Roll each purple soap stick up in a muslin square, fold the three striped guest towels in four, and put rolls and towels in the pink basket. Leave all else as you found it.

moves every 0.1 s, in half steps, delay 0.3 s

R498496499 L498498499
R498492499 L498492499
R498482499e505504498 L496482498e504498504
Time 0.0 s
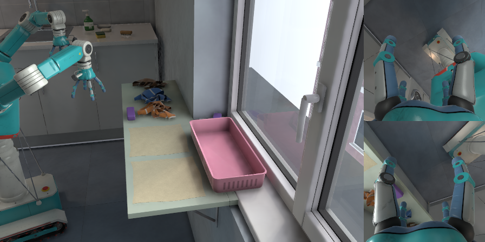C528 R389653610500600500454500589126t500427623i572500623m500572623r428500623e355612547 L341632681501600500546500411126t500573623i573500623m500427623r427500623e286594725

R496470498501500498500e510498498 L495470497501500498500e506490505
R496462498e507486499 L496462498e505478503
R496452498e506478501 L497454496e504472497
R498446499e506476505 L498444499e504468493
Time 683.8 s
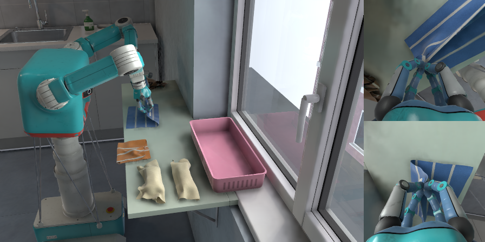C528 R456675604522598504420516558000t500491620i507500619m500504618r494500619e449590538 L447671648522597504525498403000t500503621i509500622m500495623r494500624e421600715

R478518496502500487500 L472524497497486487500
R478518496503500490500 L472524497497486487500
R476520495503500490500 L472524497499486488500
R476520495502500487500 L472524497499486488500
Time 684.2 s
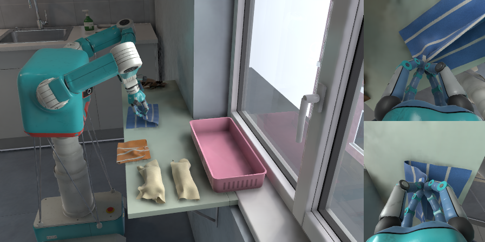C528 R451680604531595505422522558000t500491620i507500619m500504618r494500619e448590541 L441678648531595504535493407000t500503621i509500622m500495623r494500624e423603714

R478518496502500487500 L473524496497486487500e518522478
R483514498500500491500 L477518497498488490500e515516483
R488508496501502494500 L485512499499492493500e511512487
R492502498
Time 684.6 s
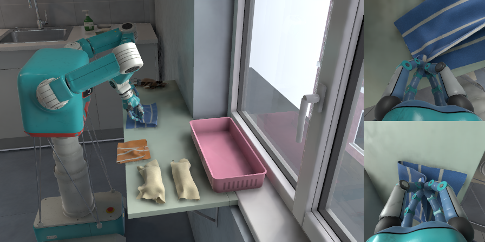C528 R447685603539592507424528558000t500491620i507500619m500504618r494500619e449592546 L435684647539592506544487411000t500503621i509500622m500495623r494500624e426608710

L496500500
hold
hold
hold
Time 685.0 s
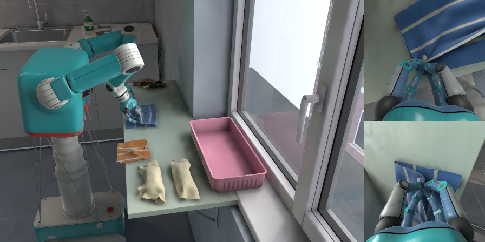C528 R445686603542591507425530559000t500491620i507500619m500504618r494500619e449593548 L434685646542591507546485413000t500503621i509500622m500495623r494500624e428610708

Rm500481486 L497496501499500502500t500483487m500529474r532500473
R499498497499500502500t500509494i486500490m500489492r515500490 L497496501500500504500t500490492i481500486m500520483r522500482
R497496496498500504500t500498500i501500499m500504500r499500499 L495498502500500504500t500506499i497500496m500501495r502500494
R497496496498500504500t500490502i513500503m500515504r487500503 L494498504500500504500t500516502i510500500m500486499r487500498
R497496496500500504500t500488503i514500504m500516505r485500504 L494496504499500506500t500518503i512500501m500484501r486500500
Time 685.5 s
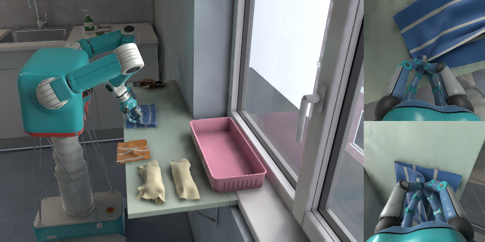C528 R445686603541591507425529559000t500491620i507500620m500504618r494500619e449593548 L433685647541591507546485413000t500503621i509500622m500495623r494500624e428609708

R496496498500500504500i513500503r488500503 L495496502499500506500t500513503
R495496497500500504500t500496502i506500502 L495496502499500506500i507500502m500492502
R496496498500500504500 L494496504499500506500t500501500
R496496498498500504500m500501500 L495496502499500506500
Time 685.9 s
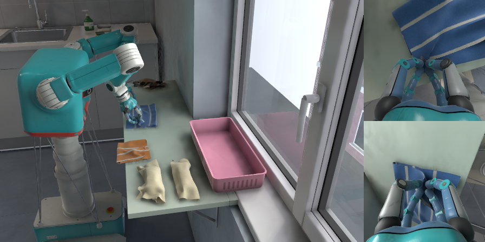C528 R445686602538592506424527559022t500481622i517500622m500517622r483500622e449593546 L432685647537593506547487413021t500518623i517500622m500484622r484500622e427609710

R497496496498500504500 L495496502499500506500
L496498503498500504500
R496496498501500503500 L497498501499500502500
L496498500
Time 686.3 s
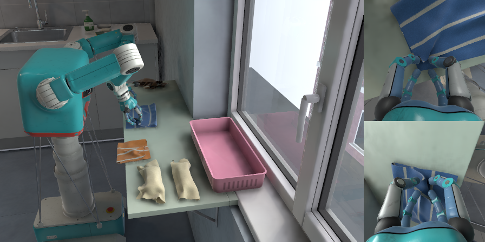C528 R444686602535593506423526559028t500479624i521500623m500521623r479500623e449592545 L431685648532595506548489413028t500521623i521500623m500479623r480500623e426609711

hold
hold
hold
R493498496498500504500 L496496503498500504500
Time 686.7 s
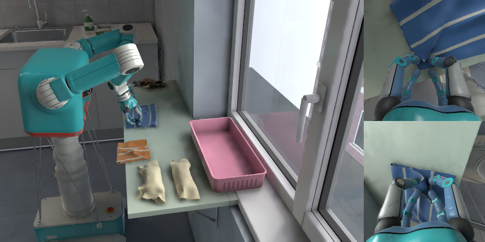C528 R444685601534594506423524559028t500479624i521500623m500521623r479500623e449592544 L431685648531595505548489413028t500521623i521500623m500479623r480500623e425609712

R486498493498500508500 L492498507499500506500
R479498489498500513500 L488498510500500509500
R473500487496500516500 L486498511498500513500
R470500488496500518500 L487498513496498512500
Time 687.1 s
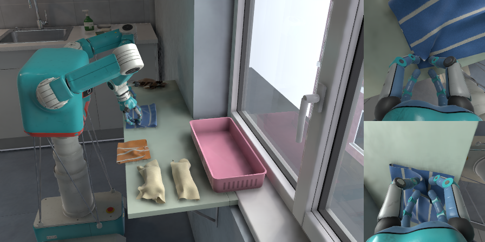C528 R442685601531595505422522559028t500479624i521500623m500521623r479500623e450592544 L430685649529596505548490413028t500521623i521500623m500479623r480500623e425609713

R470500488497500519500 L487498513496500512500
R474498485498500517500 L485498513498500513500
R479494485496500516500 L487494512498500513500
R487486489498500513500 L493486510499500511500
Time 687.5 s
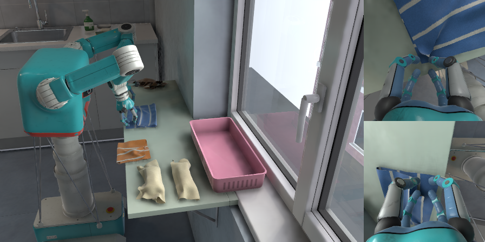C528 R436686598518598503420513558028t500479624i521500623m500521623r479500623e450593541 L427686652520598503549493413028t500521623i521500623m500479623r480500623e422609718

R496478491500500509500e492486480 L497478510498500508500
R501472489499500506500 L501472507498500508500
R504468491497500505500 L501470507498500508500e484478510
R508468493499500506500 L502470505498500508500
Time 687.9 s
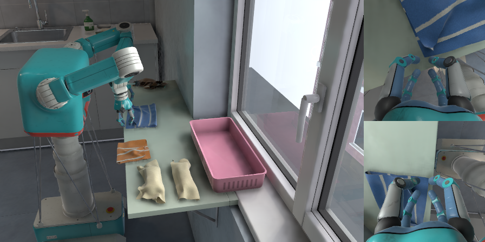C528 R433684595509600502419506558028t500479624i521500623m500521623r479500623e449592536 L425683654512599502549496413028t500521623i521500623m500479623r480500623e419607722

R507468490499500506500 L502470505498500508500
R507468490499500506500 L503470508498500508500
R506470492499500506500 L503472508500500509500
R505476494498500504500 L502476505
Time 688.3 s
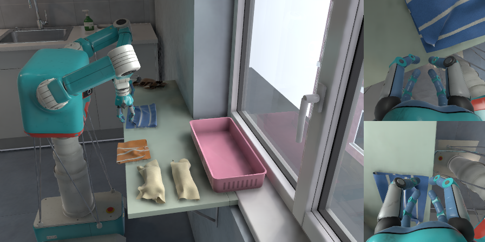C528 R435677593504600501418503558028t500479624i521500623m500521623r479500623e447589530 L426677655505600500550498413028t500521623i521500623m500479623r480500623e415603724

R503482495498500504500 L501482503501500503500
L499490502499500502500
R500496500
hold
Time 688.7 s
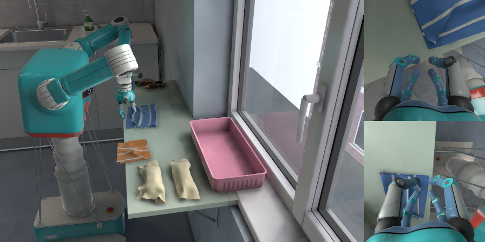C528 R436672592500600500418500558028t500479624i521500623m500521623r479500623e446588527 L426673657500600500550500413028t500521623i521500623m500479623r480500623e413601725

hold
R504500506t500505499i495500499m500496500r504500500 L505500494t500496500i495500500m500505500r504500500
R511502514t500506499m500495500 L513502488t500495500m500506500r505500500
R516504521i495500500r505500500 L521504484i494500500
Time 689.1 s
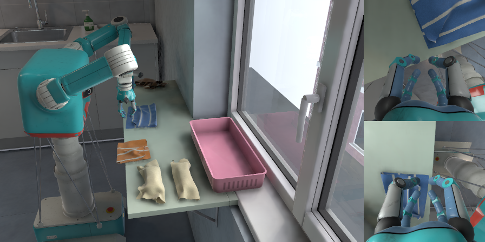C528 R436672592500600500418500558028t500479624i521500623m500521623r479500623e446588526 L426672657500600500549500413028t500521623i521500623m500479623r480500623e413601726

R521506526t500501500i499500500m500498500r501500500 L528506480t500497499i495500498m500505498r504500498
R523506529t500506497i491500496m500491496r509500496 L529506477t500491496i486500493m500514493r514500494
R523506529t500501500i498500500m500498500r502500500 L529506477t500497499i495500498m500505498r504500498
R523506529t500505497i492500496m500492496r508500496e505506530 L529506478t500494497i490500495m500510495r510500495
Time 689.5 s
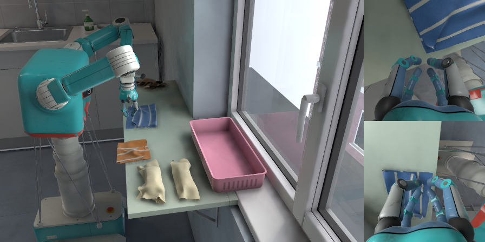C528 R440673596500600500418500558018t500485623i516500623m500517623r483500623e448590530 L431674654500600500550500413018t500516623i516500623m500485623r484500623e417602722

R523506529t500509496i487500493m500486493r513500493 L527506478t500504502i506500503m500494503r494500503
R522504531t500497501i502500501m500502501r498500501 L528506476t500504502i506500503m500494503
R522506529t500500501i499500500m500498500r501500500 L527508478
R518510522t500494503i507500504m500507504r493500504 L522510482
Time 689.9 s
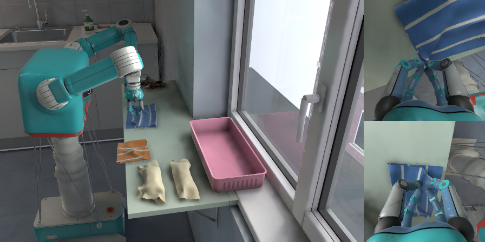C528 R445675603500600500418500558005t500490620i509500620m500509620r491500620e449592537 L438675649500600500550500413005t500510620i508500620m500492620r492500619e421604717

R513516518 L516514486
R504526509 L506522492
R497532501 L499528497e506510492
R495534497 L496530500
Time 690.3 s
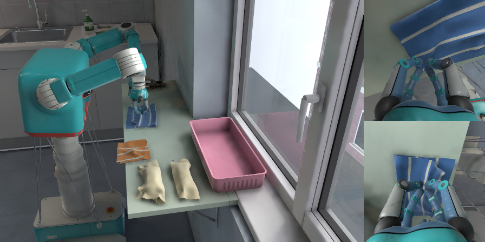C528 R450678608500600500418500558012t500487622i512500622m500512622r487500622e451596541 L443679644500600500549500413016t500515623i514500623m500486623r485500623e425607712

R494534495e504514509 L492528503
R487522489 L485520508
R479510480 L477510511
R473502473 L473502513
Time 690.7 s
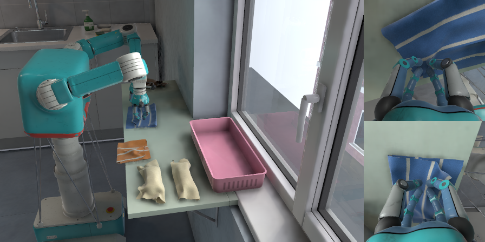C528 R449686608500600500418500558015t500485623i514500623m500514623r486500623e452600543 L443685644500600500549500413016t500515623i514500623m500486623r485500623e426610711

R472498471 L472498515
R474498471 L470498516
R471498472 L470498516
R471498472 L470498516
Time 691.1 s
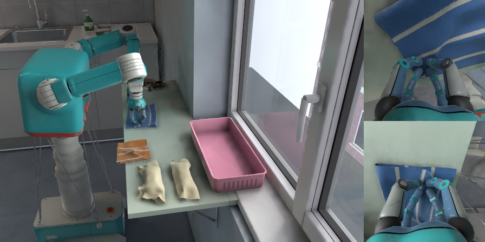C528 R444688603500600500418500558015t500485623i514500623m500514623r486500623e452599540 L437687647500600500549500413016t500515623i514500623m500486623r485500623e424610714

R473496473 L471496514
R478490478 L476492513
R484484483 L484486510
R494474495 L495476506
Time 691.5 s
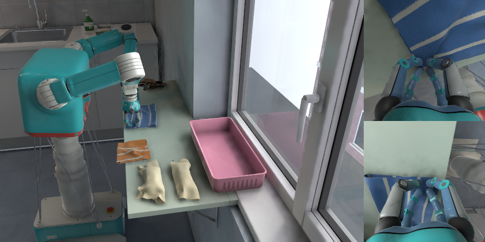C528 R438688597500600500418500558015t500485623i514500623m500514623r485500623e451597536 L431687651500600500549500413016t500515623i514500623m500486623r485500623e422609718

R501464503 L503468504
R505460507e488474496 L506466501
R505460507 L506466501
R505458507 L507464504
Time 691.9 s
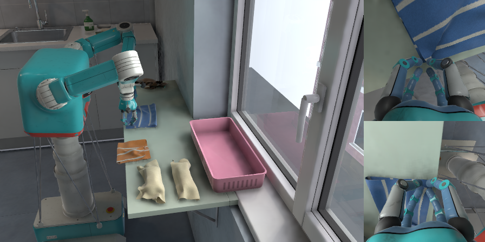C528 R437684595500600500418500558015t500485623i514500623m500514623r486500623e450595533 L430684652500600500549500413016t500515623i514500623m500486623r485500623e420608720

R505460507 L508466502
R504470506 L504474500
R503478504 L502480501
L502488501
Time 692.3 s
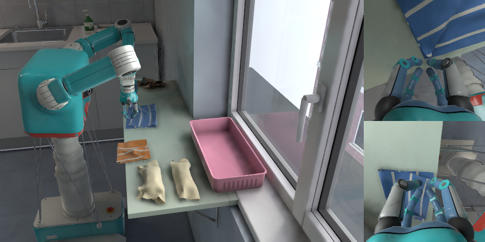C528 R438674596500600500418500558015t500485623i514500623m500514623r486500623e448589532 L431676653500600500549500413016t500515623i514500623m500486623r485500623e418603721

hold
hold
hold
R497496505501508498500t500491500i509500500m500509500r491500500 L504496497499506502500t500509500i509500500m500491500r491500500
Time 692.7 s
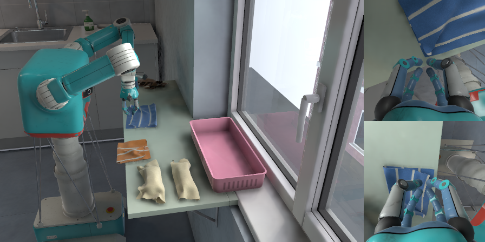C528 R439672597500600500418500558015t500485623i514500623m500514623r486500623e447588531 L432673653500600500550500413016t500515623i514500623m500486623r485500623e417602721

R496496509501518498500t500486500i515500500m500514500r486500500 L510494494498512504500t500517500i518500500m500482500r483500500
R496496513501526498500 L516492490497518505500t500516500r483500500
R495496515501532498500m500509500 L521490488497522505500m500487500
R492496516501536498500e494486521 L522490487497524505500i506500500e513500487
R492496516501536498500e493484523 L522492487497526505500e513500484
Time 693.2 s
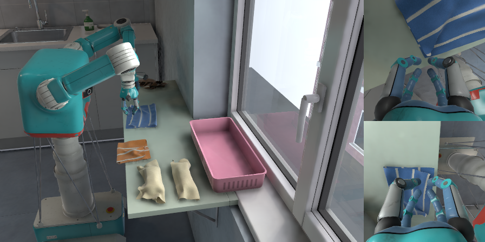C528 R439672598501600500424500565033t500476623i522500623m500522623r478500623e447587533 L434673652498600499544500410036t500526623i524500623m500476623r476500623e418603720

R494496517502536496500 L524490487497526505500t500501500m500499500
R496496518502536496500 L523490489496524507500
R494494517501534498500 L521490488496524507500
R494494517501534498500 L522490487497524505500
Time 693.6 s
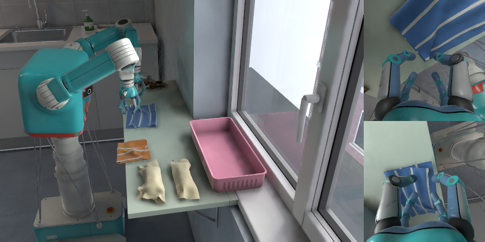C528 R437671602502600501444501583043t500471623i529500623m500528623r472500623e446584538 L439671649493600498526500403052t500532623i532500623m500467623r468500623e421603717

R495496515502536496500 L522490487497524505500
R494498517502536496500 L522492487496526507500
R496498518503534499500e490488524 L522494487496526507500
R496500518503536499500 L522494482496524504500
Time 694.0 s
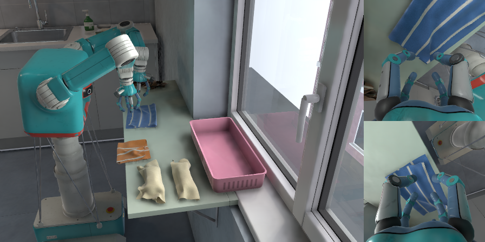C528 R437671606504600501469501595044t500471623i529500623m500529623r472500623e444583543 L444670647487599498508499400052t500533623i532500623m500467623r467500623e424605713

R496504521501536498500 L519496476493524505500
R498508521501534498500 L518498473492526507500
R498510521504534497500 L518500473492526507500
R498510521504536497500 L519502471491526509500
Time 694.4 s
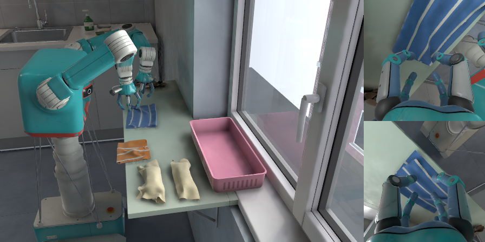C528 R436671610505600501496499600044t500471623i529500623m500529623r472500623e443581549 L449669643482598498488496401052t500533623i532500623m500467623r467500623e427608708

R499510524503536499500 L517502470491526509500
R499512524503536499500 L517502470492526507500
R500512522504534497500e490500533 L517502470492526507500
R500510522504534497500e488498534 L517500470492528507500
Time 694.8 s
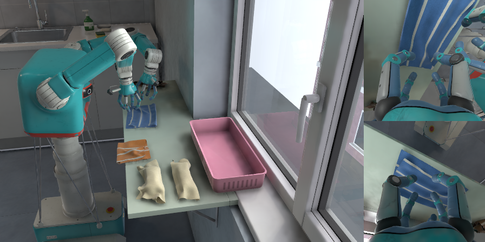C528 R436674615507600501523498597044t500471623i529500623m500529623r472500623e442581555 L453670637474596496469488406052t500533623i532500623m500467623r467500623e431613700

R499510524504536497500 L517500470490528506500
R498514521503534499500 L517502470492524507500
R498522517503526499500 L513504478495518506500
R499528511501518498500 L508504484496514504500
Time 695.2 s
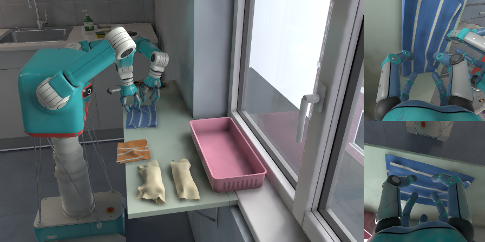C528 R436677620508600501549495587044t500471623i529500623m500529623r472500623e440581562 L457670630467594496451480415052t500533623i532500623m500467623r467500623e434616691

R500528504 L504504493
R499522502500502500500 L499502497498502499500
R498512499 L498500499
hold
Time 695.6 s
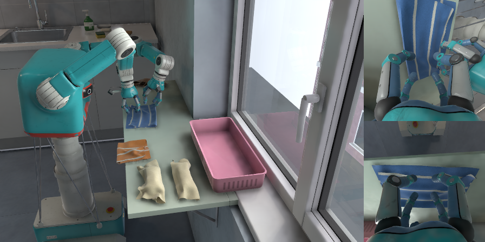C528 R436683624509600500563494577044t500471623i529500623m500529623r472500623e440585568 L460672626462593497441473423052t500533623i532500623m500467623r467500623e436619685

hold
hold
R497500501
R497506501
